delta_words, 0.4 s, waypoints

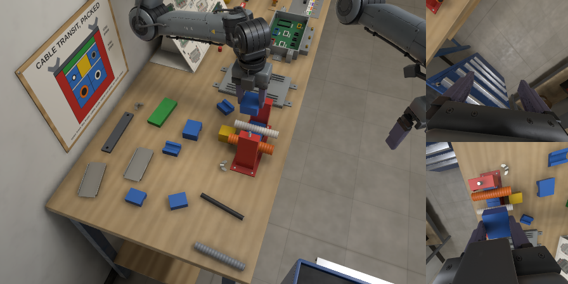R 108 690 635, 8 100 -4, -94 9 34, 50. L 459 617 453, 0 100 0, 96 0 27, 94. Base. Camera 894, 0 81 58, 100 0 0

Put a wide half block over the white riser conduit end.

R right 26 down 14 away 9 tipright 1 close 10 L right 0 B500500500
